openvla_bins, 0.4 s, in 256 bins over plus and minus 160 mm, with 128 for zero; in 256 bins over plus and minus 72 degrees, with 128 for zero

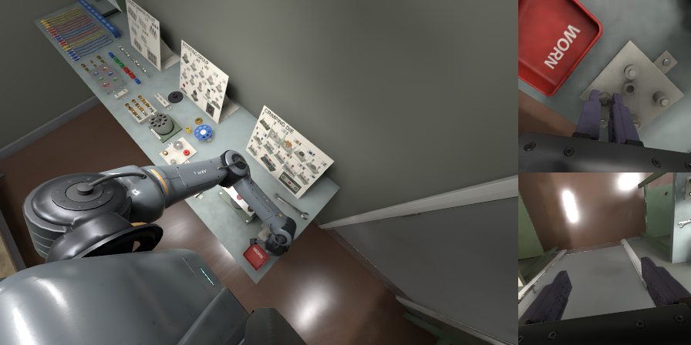R 495 370 198, 0 36 93, -71 -66 26, 94. L 63 339 834, 0 36 93, 26 -90 35, 16. Base. Head 45 69. Camera 930, 0 -36 -93

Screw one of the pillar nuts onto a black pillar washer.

128 128 128 128 128 128 255 127 125 122 128 128 128 32 128 128 128 128 128
